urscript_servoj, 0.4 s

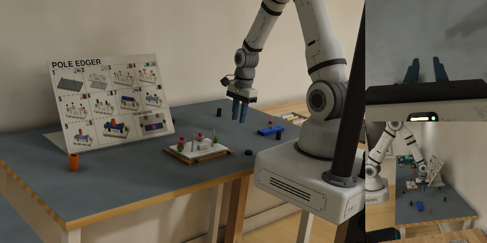R joints 14 26 128 1 27 80, 455 -100 66, 0 1 -100, 100 -10 0, 28. Torso joints 510. Base. Camera -563 1262 614, 65 -68 -33, -70 -71 8
servoj([0.2511, 0.4523, 2.2267, 0.0174, 0.4633, 1.4020])
rq_move(191)
set_torso([0.510])
set_base([0.000, 0.000, 0.0000])

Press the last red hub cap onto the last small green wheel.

servoj([0.4689, 0.5186, 2.1115, 0.0010, 0.5114, 1.1979])
